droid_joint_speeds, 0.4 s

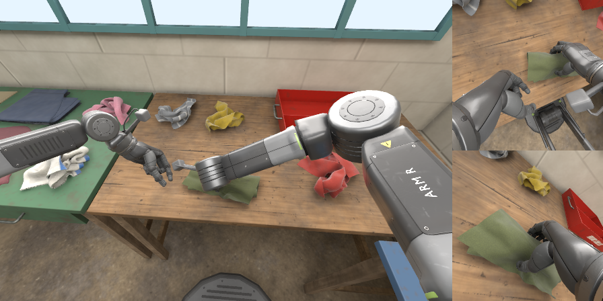R joints 93 1 -119 97 -130 76 -59, 448 54 817, 1 0 -100, 99 -17 1, 67, tips 15 9 125, 21 90 126, 4 92 125, -13 91 121, -28 92 108. L joints 77 65 -86 106 103 -64 50, 386 209 898, -57 -51 -64, -78 9 62, 15, tips 15 -26 125, 15 -68 126, 6 -44 74, -10 -40 66, -21 -39 59. Torso joints 288. Base. Head 4 46. Camera 94 8 1376, 66 5 -75, 7 -100 0

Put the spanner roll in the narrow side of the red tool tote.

[0.00, 0.00, 0.00, -0.04, 0.00, -0.03, -0.04, 0.53, 0.001, 0.025, -0.006, 0.000, -0.020, -0.003, -0.001, -0.019, 0.000, 0.000, -0.016, 0.000, 0.000, -0.015, 0.003, 0.00, 0.00, 0.00, -0.01, 0.00, 0.00, 0.00, 0.85, 0.000, 0.000, 0.000, 0.000, 0.000, 0.000, 0.000, 0.000, 0.000, 0.000, 0.000, 0.000, 0.000, 0.000, 0.000, 0.000, 0.000, 0.000, 0.000, 0.00, 0.00]
